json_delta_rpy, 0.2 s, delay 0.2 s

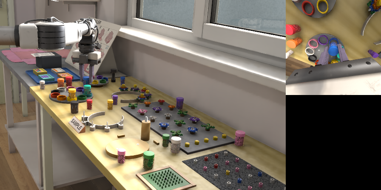R 815 -82 70, 0 0 -100, 42 -91 0, 29. Base. Camera -212 -1168 488, 76 57 -31, 62 -79 5

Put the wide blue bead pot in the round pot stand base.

{"arm": {"position": {"x": 1.0, "y": -0.3, "z": -5.2}, "grip": 0.22}}
